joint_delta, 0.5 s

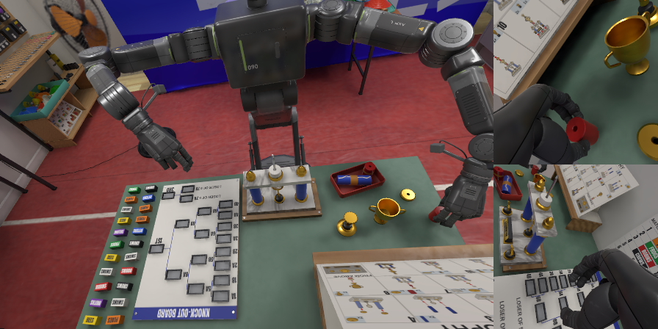R joints 116 73 -108 112 108 -57 -14, 422 -268 1132, 0 0 -100, 64 77 1, 38, tips 15 20 124, 23 73 125, 6 73 125, -10 40 66, -21 39 59. L joints 79 61 -105 58 131 -38 -54, 544 471 906, 0 0 -100, -87 50 0, 26, tips 15 -25 124, 23 -67 125, 5 -65 124, -10 -41 57, -22 -41 52. Torso joints 381. Base. Camera 831 22 1641, -59 -15 -80, 0 98 -18

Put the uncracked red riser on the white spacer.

R500500500500500500500499t500500500i500500500m500500500r500500500l500500499 L662553435707333485729485t502471490i499515496m501513495r499498498l500500500
